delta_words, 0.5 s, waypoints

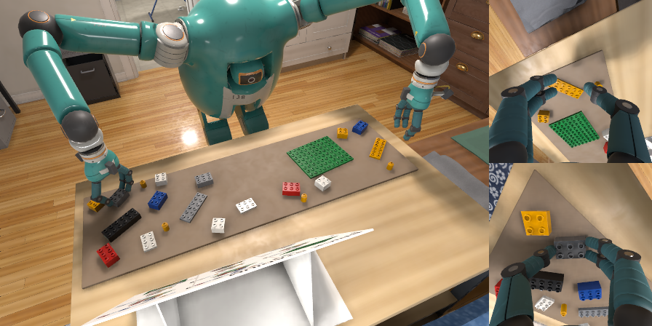R -387 623 531, 0 100 0, 43 0 90, 43, tips 0 -30 146, 12 30 146, -12 30 146. L 439 558 687, 0 100 -1, -10 -1 -100, 40, tips 0 29 145, 12 -28 146, -12 -28 146. Base. Camera 1436, -3 70 71, 100 5 0

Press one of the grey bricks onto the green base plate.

R right 34 up 31 away 7 close 17t500529489i500477493m500477493 L right 0 tipaway 0 close 1t500500501i500500499m500500499 B500500500
